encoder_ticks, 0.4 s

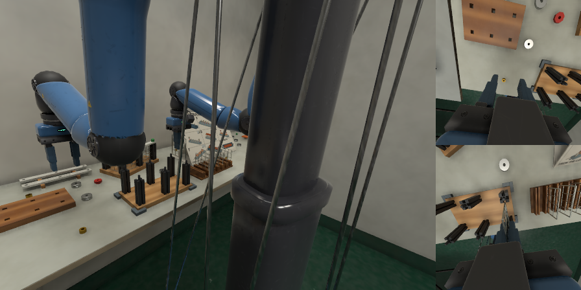R joints -25 7 103 0 -110 10, 433 -50 178, 0 0 -100, 26 -97 0, 6. L joints 20 -2 114 0 -112 -5, 390 331 182, 0 0 -100, 26 -97 0, 45. Torso joints 820. Base. Camera -306 280 439, 77 -56 -30, -57 -82 7
1760,2122,3225,2045,799,2163,6,2278,2023,3348,2045,771,1986,45,820,0,0,2048

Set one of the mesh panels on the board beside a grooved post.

1759,2111,3167,2045,869,2164,0,2278,2023,3348,2045,771,1986,45,820,0,0,2048
